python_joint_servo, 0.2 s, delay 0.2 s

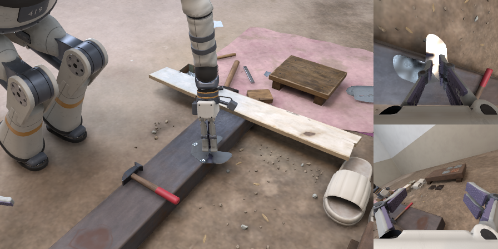R joints 116 67 23 77 78 -85 26, 457 -403 295, 84 54 -7, 48 -80 -35, 120. L joints 131 2 -8 79 -63 25 -94, 516 220 105, 25 -23 -94, 34 -89 31, 13. Torso joints 29. Camera 988 -573 908, -45 64 -62, 81 58 0
right.servo_j([2.019, 1.165, 0.398, 1.336, 1.365, -1.475, 0.455])
right.gripper.move(0.120)
left.servo_j([2.281, 0.031, -0.145, 1.384, -1.099, 0.428, -1.637])
left.gripper.move(0.013)
torso.move(0.029)

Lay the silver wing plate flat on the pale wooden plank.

left.servo_j([2.268, -0.116, -0.292, 1.199, -1.809, 0.365, -0.722])
left.gripper.move(0.054)
